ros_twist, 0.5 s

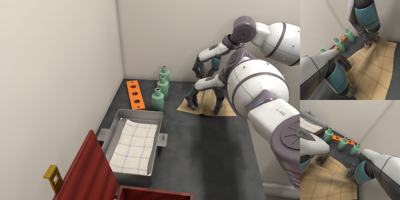R 660 -488 70, 0 1 -100, 100 -5 0, 0, tips 7 59 149, 26 60 154, 5 81 153. L 643 -345 21, -1 0 -100, -98 20 0, 66, tips 21 -15 153, 30 -101 155, 6 -101 154. Base. Camera 590 493 622, 27 -78 -57, -95 -30 -3

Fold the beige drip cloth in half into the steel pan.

right_twist: {linear: {x: 0.000, y: 0.000, z: 0.000}, angular: {x: 0.00, y: 0.00, z: 0.00}}
right_gripper: {position: 0.000}
right_thumb: {thumb_x: 0.000, thumb_y: 0.000, thumb_z: 0.000}
right_index: {index_x: 0.000, index_y: 0.000, index_z: 0.000}
right_middle: {middle_x: 0.000, middle_y: 0.000, middle_z: 0.000}
left_twist: {linear: {x: 0.000, y: 0.000, z: -0.003}, angular: {x: 0.00, y: 0.00, z: 0.00}}
left_gripper: {position: 0.049}
left_thumb: {thumb_x: -0.001, thumb_y: -0.011, thumb_z: 0.000}
left_index: {index_x: 0.000, index_y: 0.011, index_z: 0.000}
left_middle: {middle_x: -0.001, middle_y: 0.012, middle_z: 0.000}
cmd_vel: {linear: {x: 0.000, y: 0.000}, angular: {z: 0.000}}
